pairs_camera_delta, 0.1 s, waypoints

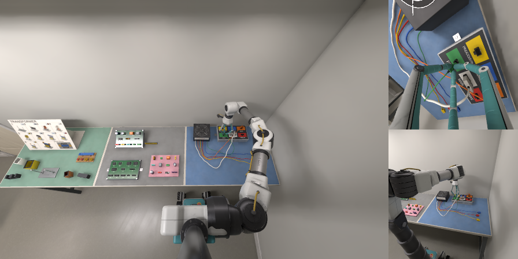R 265 32 1246, 0 65 76, 86 -38 33, 9, tips 0 -12 199, 7 4 198, -11 7 199. Base. Camera 1197, 0 -49 -87

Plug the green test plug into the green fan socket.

position x=+0 y=+1 z=+2 rotation rx=+0.2 ry=+0.1 rz=+0.0 grip=-9 thumb thumb_x=+0 thumb_y=+7 thumb_z=-2 index index_x=+0 index_y=+0 index_z=+0 middle middle_x=+8 middle_y=-9 middle_z=-4 | base forward=+0 left=+0 turn_left=+0.0
